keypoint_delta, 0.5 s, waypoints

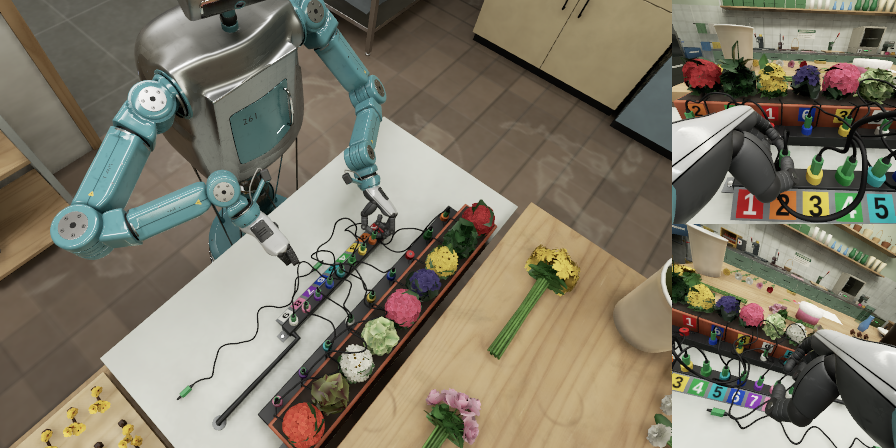R -60 900 438, 33 94 10, 54 -10 -84, 12, tips 18 28 106, 18 66 108, 6 44 74. L 160 1026 551, -23 73 -64, -93 4 37, 2, tips 17 -34 107, 18 -57 109, 6 -45 63. Base. Camera 1945, 5 87 50, 100 -5 0

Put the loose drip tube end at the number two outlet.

R500500500498501503503500496t500500500i500500500m500500500 L500513500504501502496502505t503476484i506524481m500500500 B500500500
